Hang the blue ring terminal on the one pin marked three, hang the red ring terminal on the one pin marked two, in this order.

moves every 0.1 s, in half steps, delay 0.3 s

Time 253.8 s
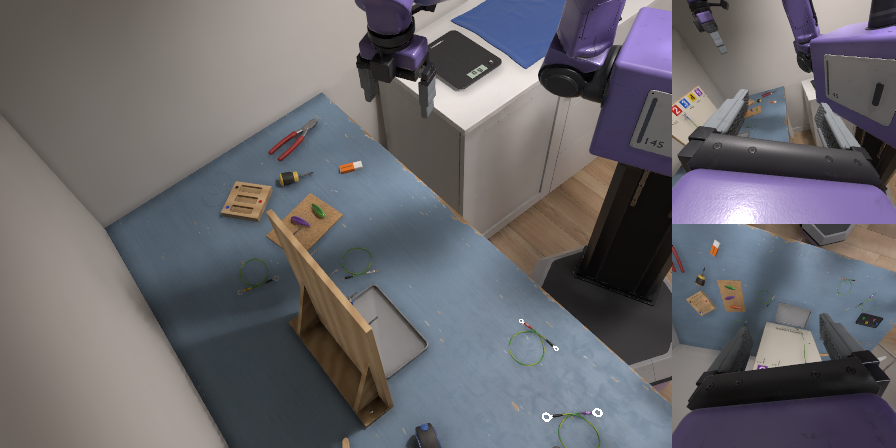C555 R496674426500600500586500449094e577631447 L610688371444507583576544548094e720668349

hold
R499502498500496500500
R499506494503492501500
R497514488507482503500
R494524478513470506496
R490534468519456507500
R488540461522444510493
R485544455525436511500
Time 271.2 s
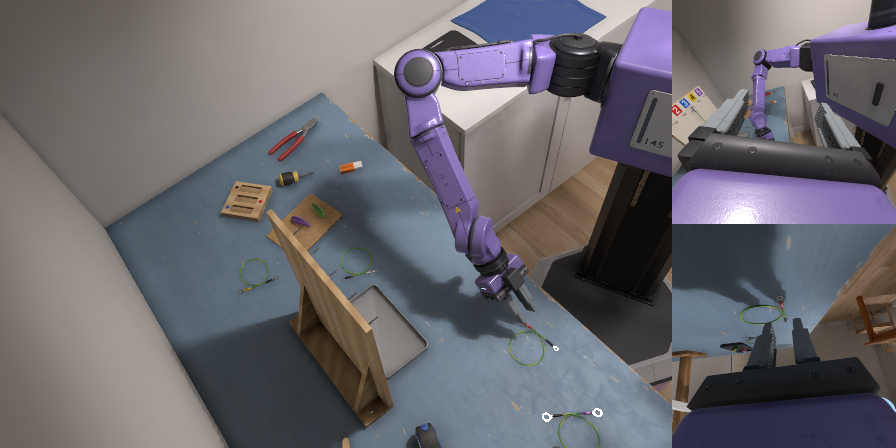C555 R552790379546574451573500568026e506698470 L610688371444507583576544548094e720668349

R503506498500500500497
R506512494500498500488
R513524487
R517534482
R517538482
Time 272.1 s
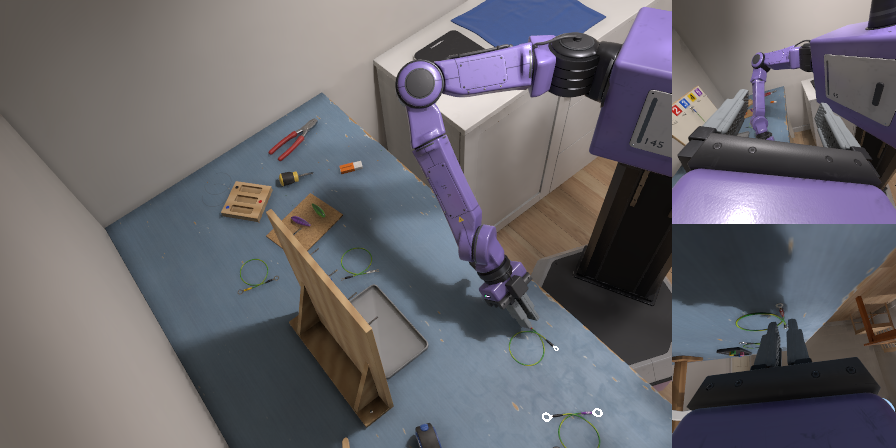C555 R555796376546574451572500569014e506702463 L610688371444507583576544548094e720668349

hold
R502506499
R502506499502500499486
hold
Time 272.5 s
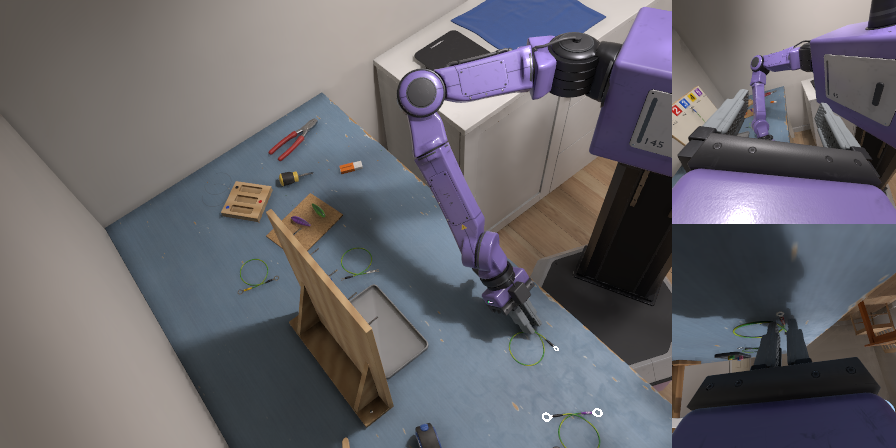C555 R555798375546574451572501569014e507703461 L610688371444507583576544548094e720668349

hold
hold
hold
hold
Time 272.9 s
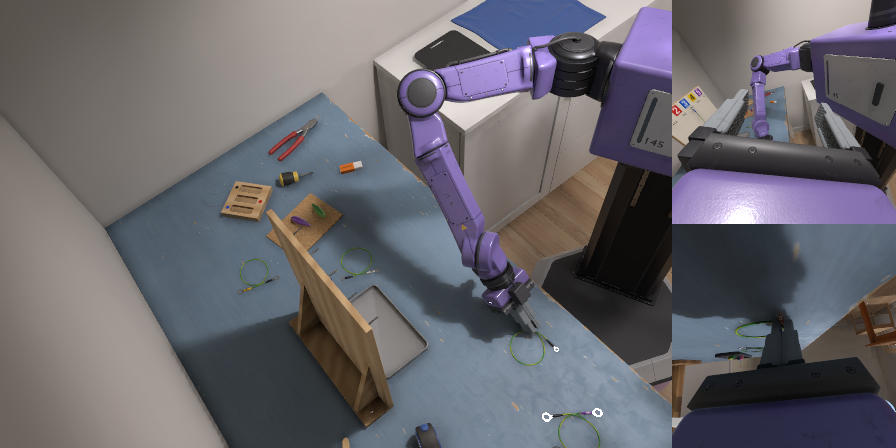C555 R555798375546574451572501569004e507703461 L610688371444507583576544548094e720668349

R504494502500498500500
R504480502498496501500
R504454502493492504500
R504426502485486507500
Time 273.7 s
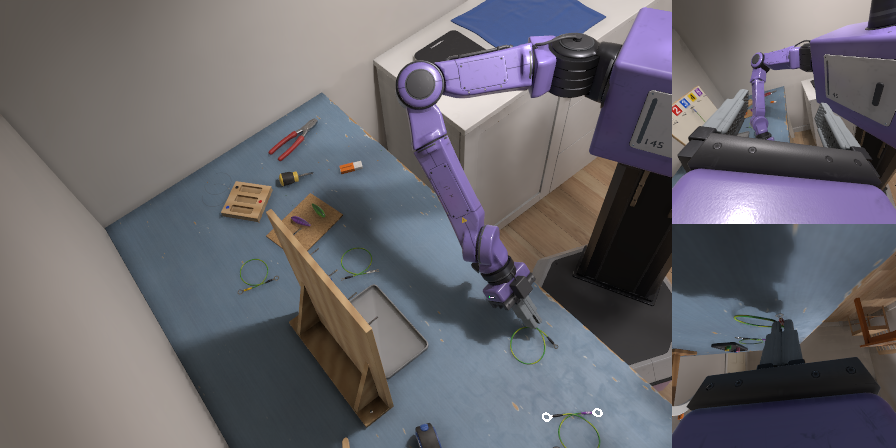C555 R556791375547573450569506572005e506700464 L610688371444507583576544548094e720668349

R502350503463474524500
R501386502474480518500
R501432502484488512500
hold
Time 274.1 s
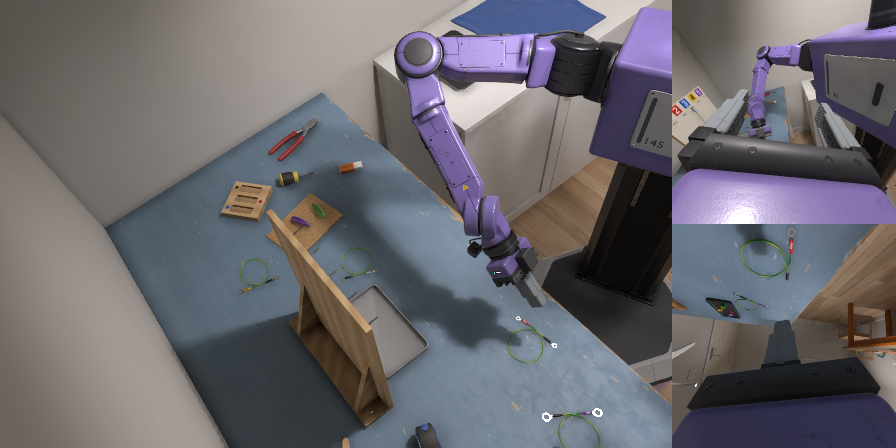C555 R556769376546568444557525578000e507695477 L610688371444507583576544548094e720668349

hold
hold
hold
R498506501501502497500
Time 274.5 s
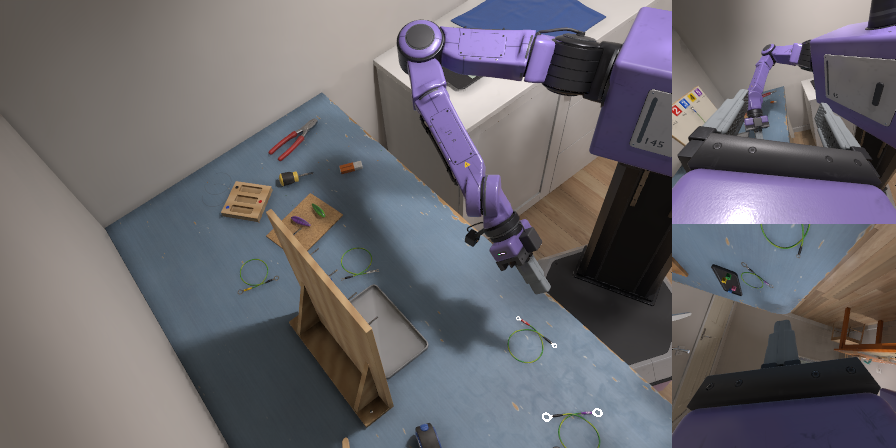C555 R556758376545566440550537579000e509696486 L610688371444507583576544548094e720668349

R497516502501504495510
R493532504503508489507
R490548506504512484506
R485570509511518479500
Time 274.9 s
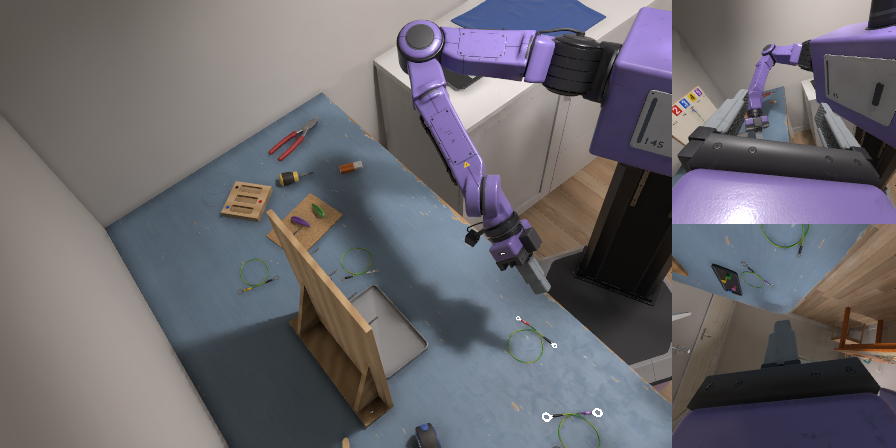C555 R556758376546566440550536579000e509696486 L610688371444507583576544548094e720668349

R480590514522520478510
R478604518533518480500
R479608520541516482500
R483600515539512488500
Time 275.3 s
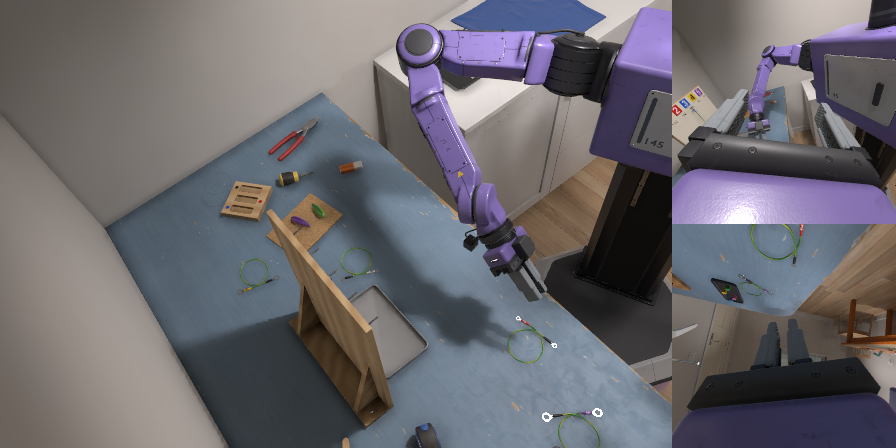C555 R554766377547564439558529576025e509698486 L610688371444507583576544548094e720668349

R490586511534508491500
R496564505523504495500
R499544503515502498500
R501526502
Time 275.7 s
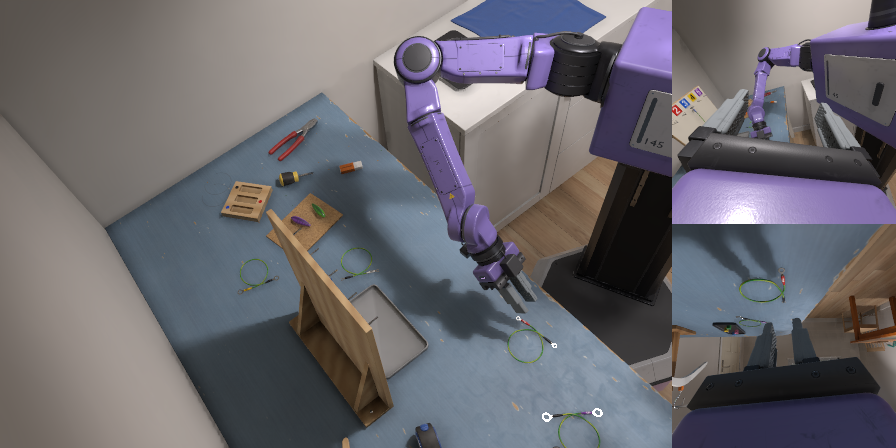C555 R551782380549571449566508574025e507698478 L610688371444507583576544548094e720668349

hold
R500504500
hold
hold
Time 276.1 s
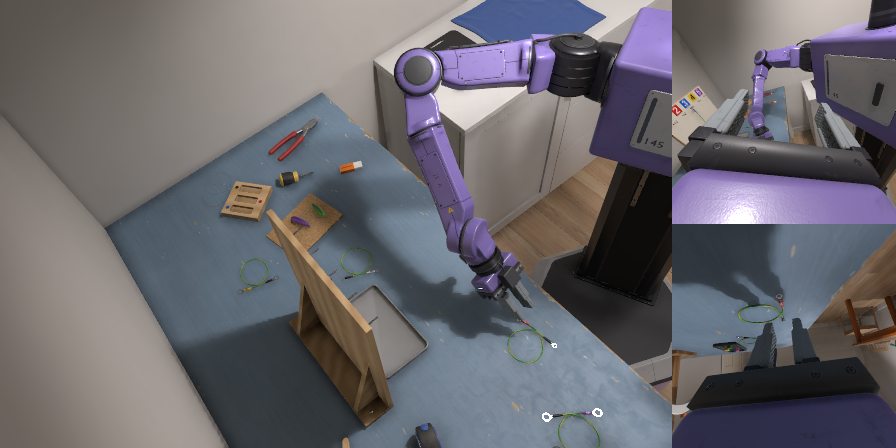C555 R551790380550574455567500574025e506699471 L610688371444507583576544548094e720668349

R502510496500500500495
R508520493500500500488
R513536490500498500500
R515544486
R514542489
R511532491
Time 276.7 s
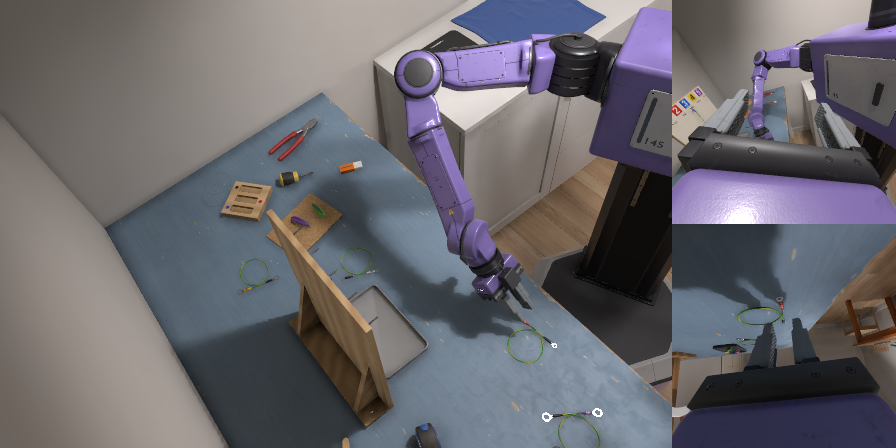C555 R552792380550574455567500574025e506700468 L610688371444507583576544548094e720668349

R505520497
hold
hold
R500500500500500500487
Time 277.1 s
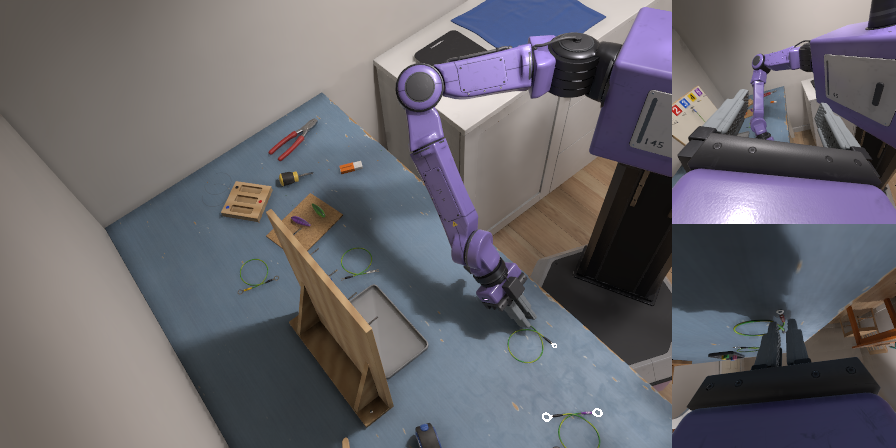C555 R554797378550574455567500575013e506703464 L610688371444507583576544548094e720668349

hold
hold
hold
hold
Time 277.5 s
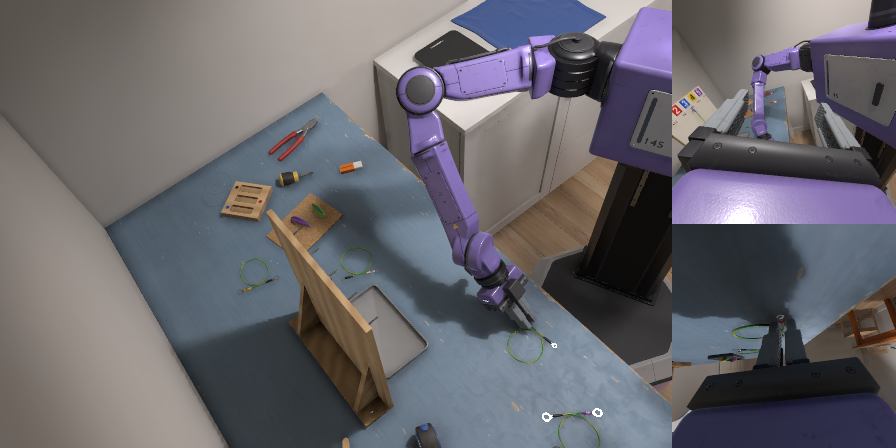C555 R554799378550574455567500574005e506703463 L610688371444507583576544548094e720668349

hold
R500488500498498501500
R500476500497498502500
R500450500491494505500
R503426501485490507500
R502396503476484510500
R505372504471478513500
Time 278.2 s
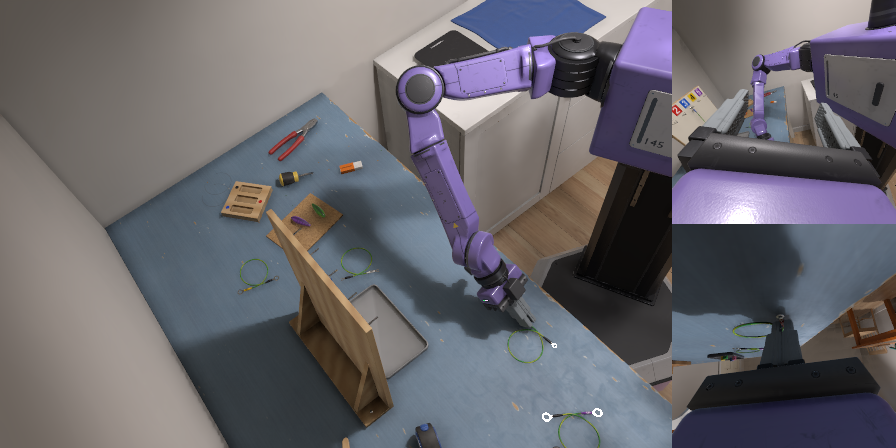C555 R554797378550574455566501575004e506702464 L610688371444507583576544548094e720668349

R504358507466476518500
R503350505463474520500
R500350504461476524500
R497352502462478525500
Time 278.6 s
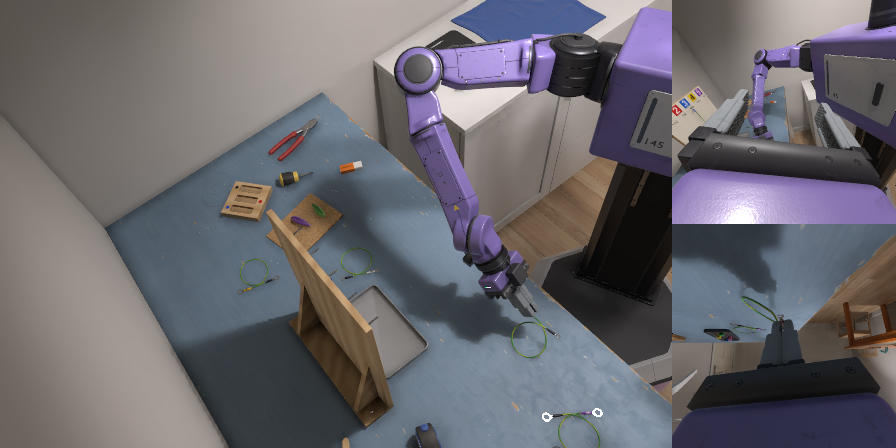C555 R554783378550572451561512579004e507697473 L610688371444507583576544548094e720668349

R493354500462480530500
R486356497464482533500
R480360494466486537500
R472366491468490540500
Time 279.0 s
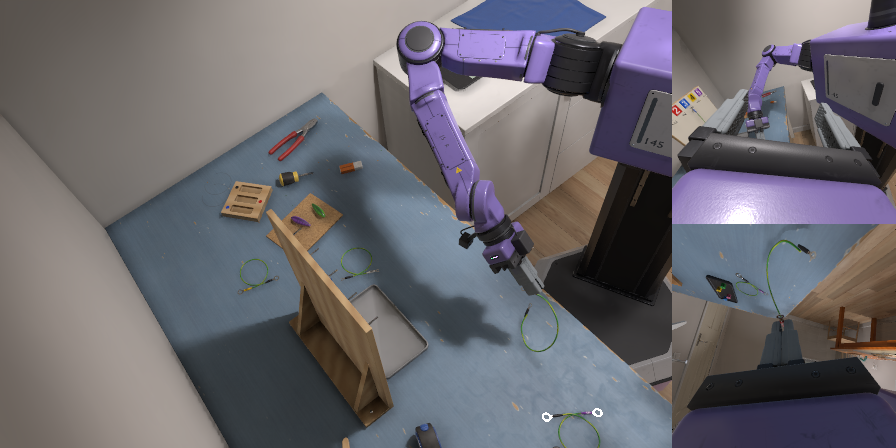C555 R554760379548567443547535581004e510697488 L610688371444507583576544548094e720668349

R463376489472494543500
R454386486475496543500
R446400484480500545500
R438412482484504547500
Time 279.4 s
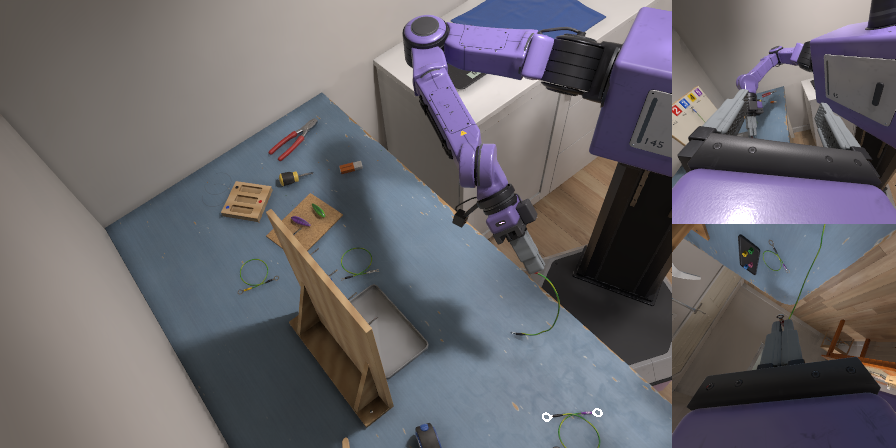C555 R550735378539563433529560574004e513701498 L610688371444507583576544548094e720668349

R429428480488506549500
R422440479493508551500
R415454479496510551500
R410466479500510551500
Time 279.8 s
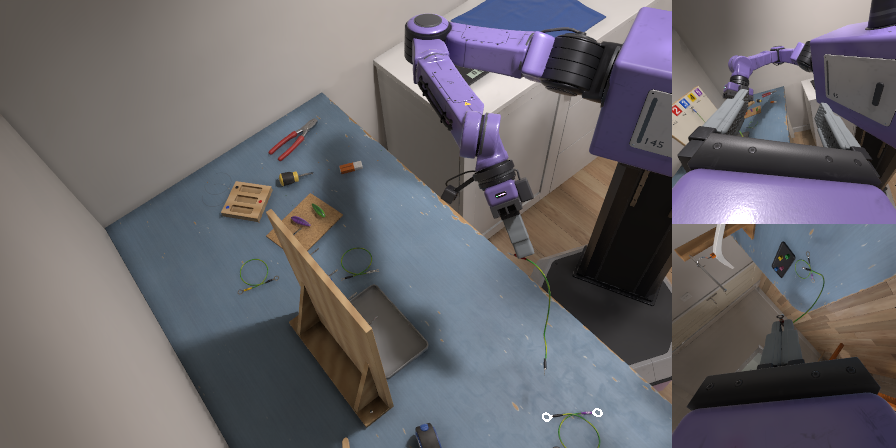C555 R543721376526563427514572568004e513700497 L610688371444507583576544548094e720668349

R406478480503510552500
R404486481506510552500
R400498481509510550500
R398504482512508551500
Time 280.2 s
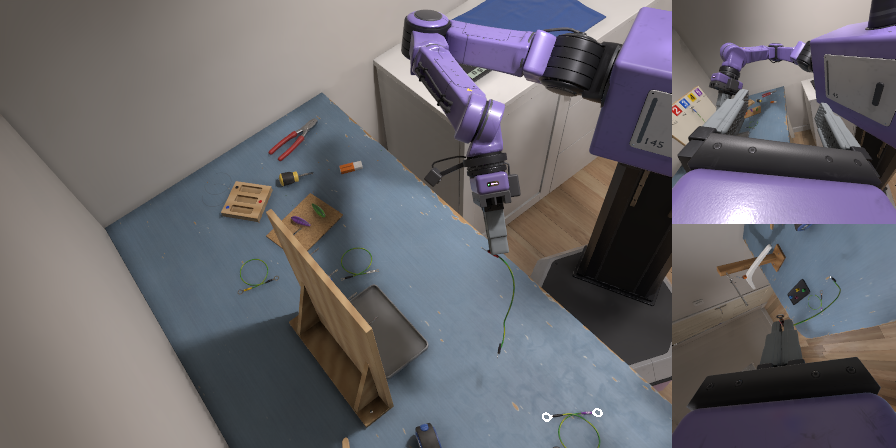C555 R530712373504565424496576565004e512695495 L610688371444507583576544548094e720668349

R394514482514506550500
R392520483514504550500
R388526486516504549500
R388530486516502549500
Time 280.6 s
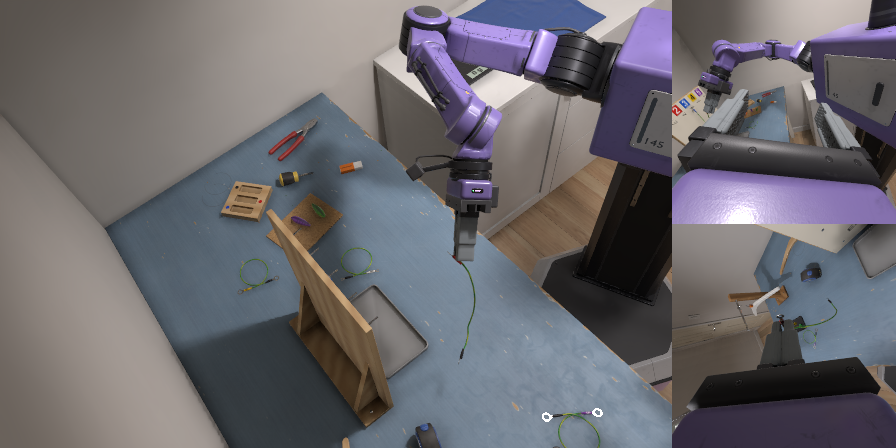C555 R515711369483566427479570569004e511690491 L610688371444507583576544548094e720668349

R393532485516500546500
R402532484516498542500
R414530482513498534500
R427526483512496528500
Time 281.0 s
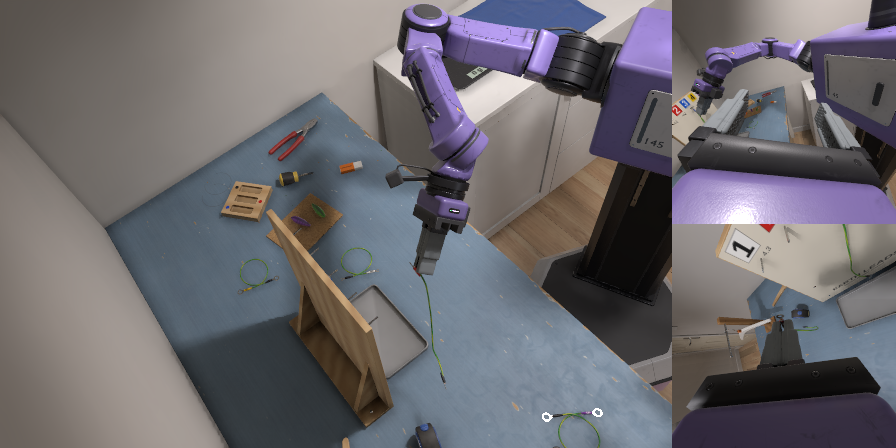C555 R497714367464565433463556574004e511686487 L610688371444507583576544548094e720668349

R443524483509496518500
R458518485506498513500
R476512491
hold
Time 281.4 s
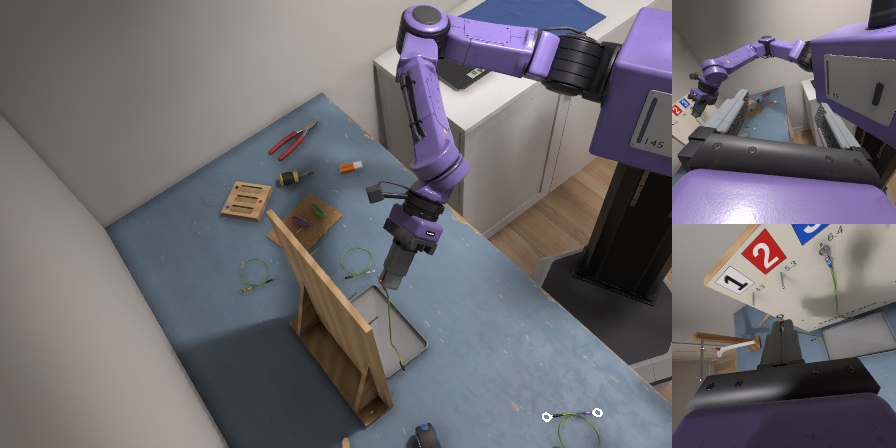C555 R483718364451561437452541578004e510684482 L610688371444507583576544548094e720668349

hold
hold
hold
hold
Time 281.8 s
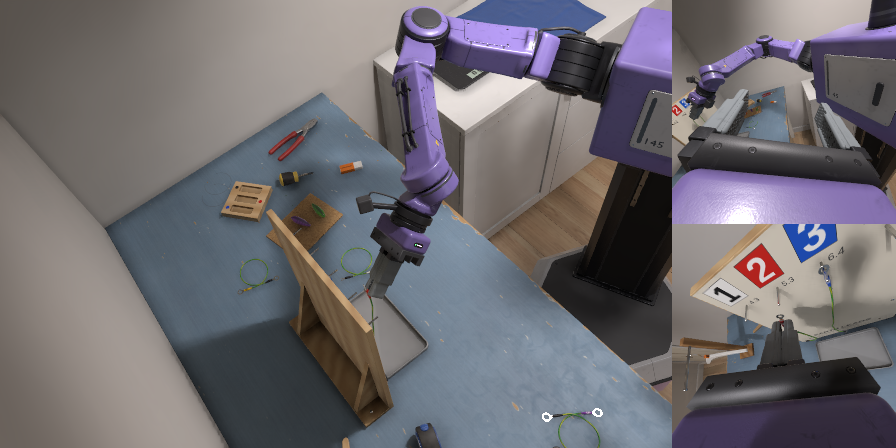C555 R477721362449560438450537578004e510683480 L610688371444507583576544548094e720668349

hold
hold
R500500500
hold
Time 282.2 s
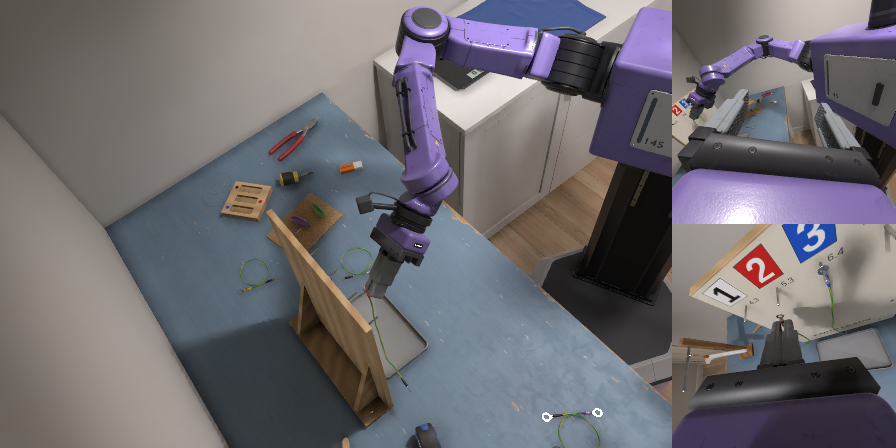C555 R477721362448560438449537578004e510683480 L610688371444507583576544548094e720668349

hold
hold
hold
hold
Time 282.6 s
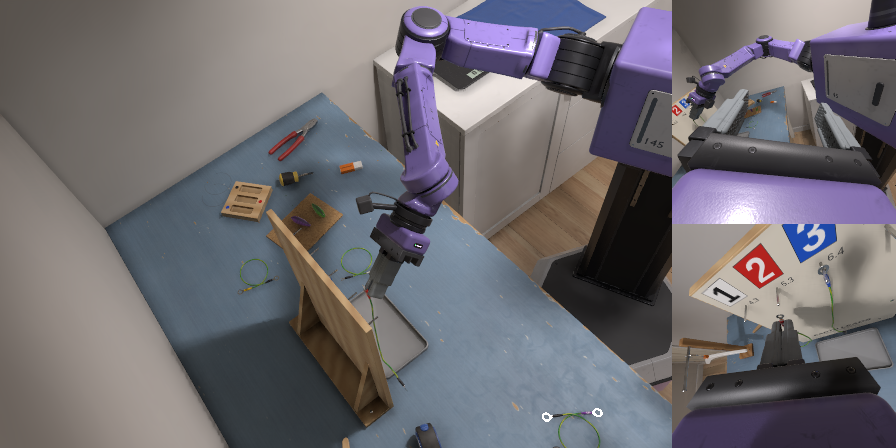C555 R477721362449560438449537578004e510683480 L610688371444507583576544548094e720668349

hold
hold
hold
hold
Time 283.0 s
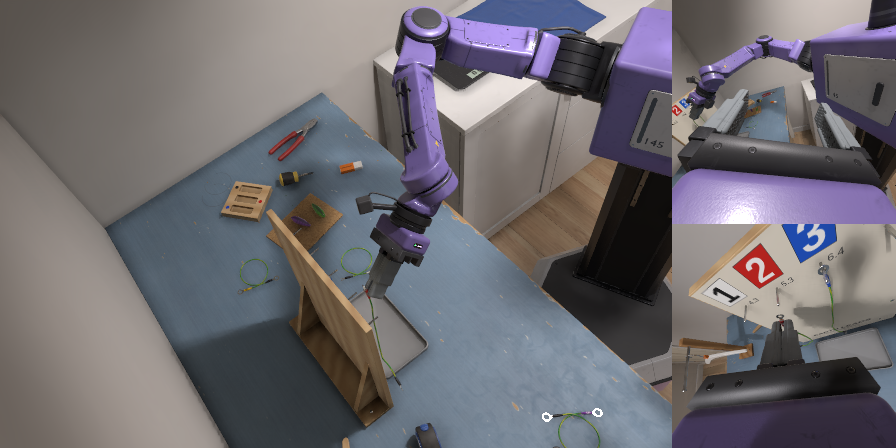C555 R477721362449560439450537578004e510683480 L610688371444507583576544548094e720668349

hold
hold
hold
hold
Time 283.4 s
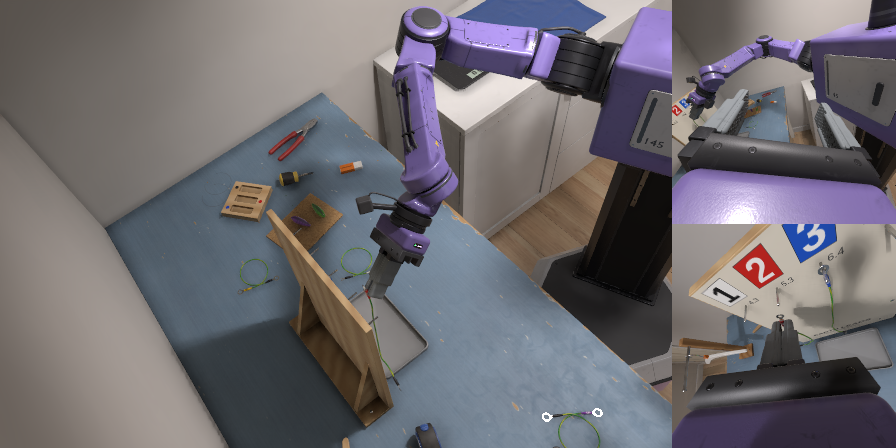C555 R477721362449560438449537578004e510683480 L610688371444507583576544548094e720668349

hold
hold
R495498496
R490498492
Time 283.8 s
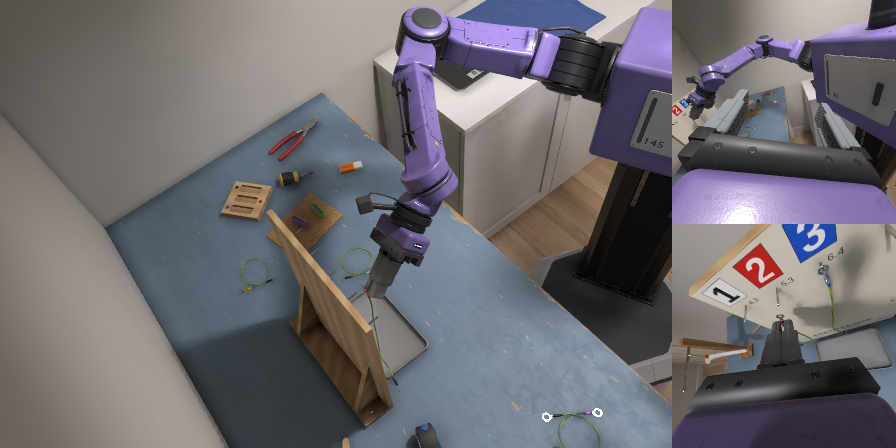C555 R477721362449560438449537578004e510683480 L610688371444507583576544548094e720668349

R487498489
R487500489
R488500491
R489500493
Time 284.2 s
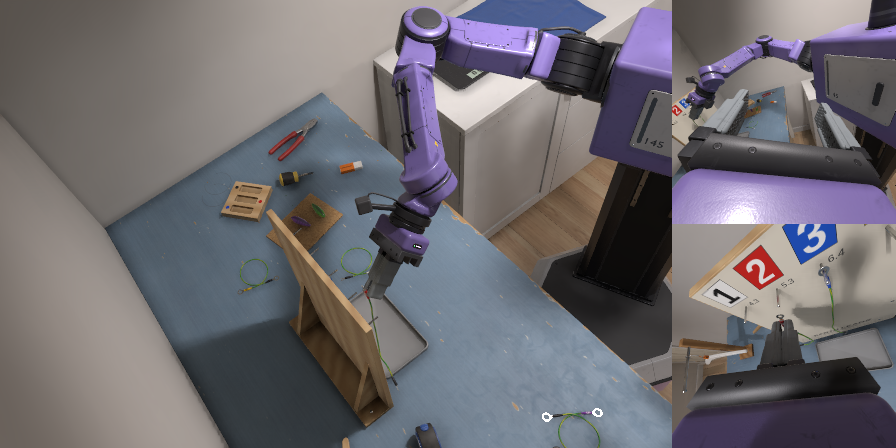C555 R477721362449560439450537578004e510683479 L610688371444507583576544548094e720668349

R489500493
R489502493
R488502491
R487502489
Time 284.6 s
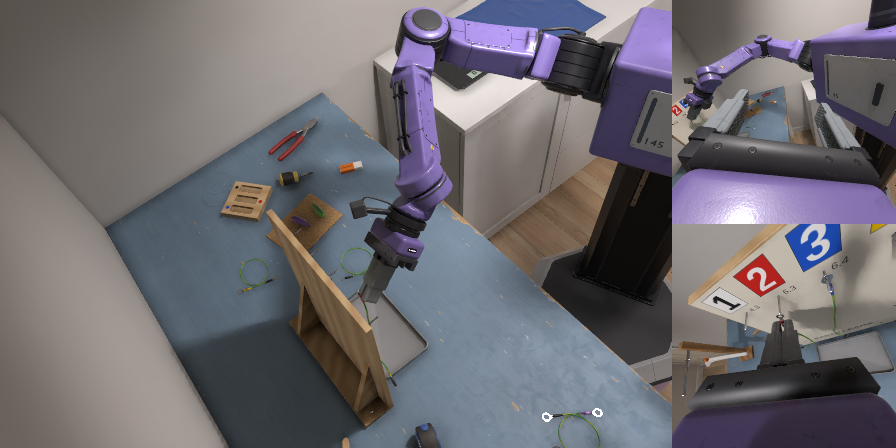C555 R475721360449560439450537578004e510682477 L610688371444507583576544548094e720668349

R487502489
R488502491
R491502494
hold
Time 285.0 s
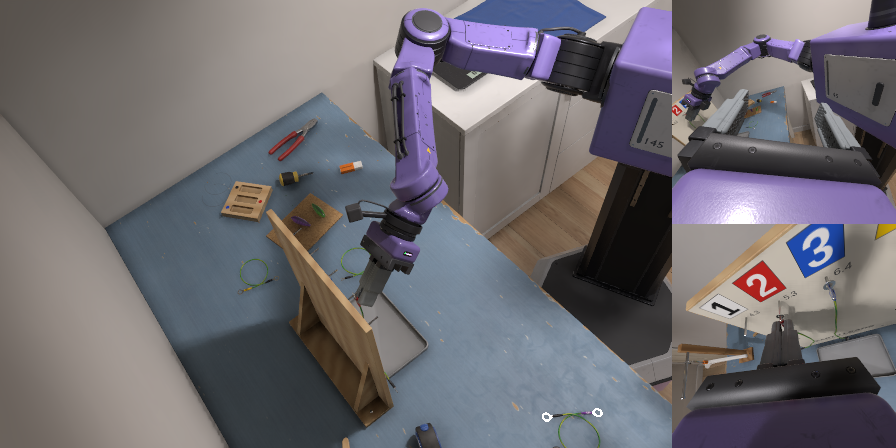C555 R473721359449560439449537578004e510682476 L610688371444507583576544548094e720668349

hold
hold
hold
hold
